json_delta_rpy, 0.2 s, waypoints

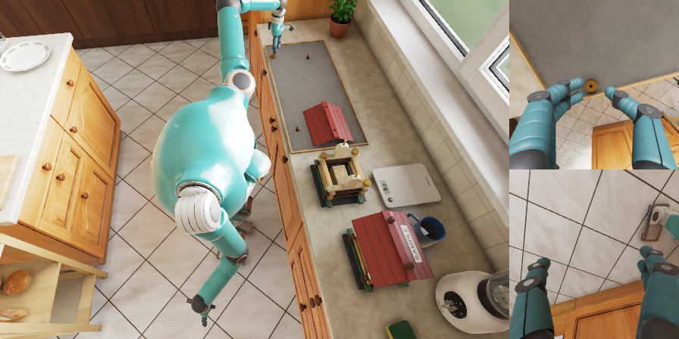R 2 -435 414, 1 0 -100, 0 100 0, 126, tips 0 -75 146, 12 74 147, -12 74 147. L 118 760 968, 1 0 -100, -2 -100 0, 31, tips 0 24 146, 12 -23 147, -12 -24 147. Base. Camera 234 -480 1866, -9 49 -86, 98 18 0

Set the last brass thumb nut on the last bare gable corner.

{"right": {"position": {"x": 0.2, "y": -0.2, "z": 0.0}, "rotation": {"roll": -0.1, "pitch": 0.4, "yaw": 0.3}, "index": {"index_x": 0.0, "index_y": -0.1, "index_z": 0.0}, "middle": {"middle_x": 0.0, "middle_y": -0.1, "middle_z": 0.0}}, "left": {"position": {"x": -8.9, "y": 10.7, "z": -4.0}, "rotation": {"roll": 0.7, "pitch": 0.2, "yaw": -0.1}, "grip": 0.25, "thumb": {"thumb_x": 0.0, "thumb_y": 0.2, "thumb_z": -0.9}, "index": {"index_x": 0.0, "index_y": 0.1, "index_z": 0.1}, "middle": {"middle_x": 0.0, "middle_y": -0.6, "middle_z": -0.1}}, "base": {"forward": 0.6, "left": 0.0, "turn_left": 0.0}}
